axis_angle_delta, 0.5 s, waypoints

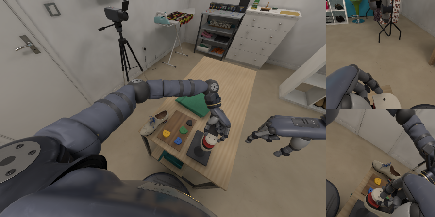R 330 -240 382, -17 4 -98, 20 98 1, 44, tips 15 6 125, 15 87 126, 6 44 74, -10 40 66, -22 39 60. L 383 -128 255, -58 13 -80, 22 98 0, 29, tips 15 -16 125, 14 -75 125, 6 -45 63, -11 -43 56, -22 -41 51. Camera 121 24 729, 57 20 -79, 32 -95 0

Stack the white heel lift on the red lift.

right position: 0.0 0.0 0.0; gripper: 4.4; thumb: 0.0 0.0 0.0; index: 0.0 0.0 0.0; middle: 0.0 0.0 0.0; ring: 0.0 0.0 0.0; little: 0.0 0.0 0.0
left position: 0.0 0.0 -0.6; gripper: 1.4; thumb: 0.1 -1.6 -0.2; index: 0.2 1.5 -0.3; ring: 0.0 0.0 0.0; little: 0.0 0.0 0.0
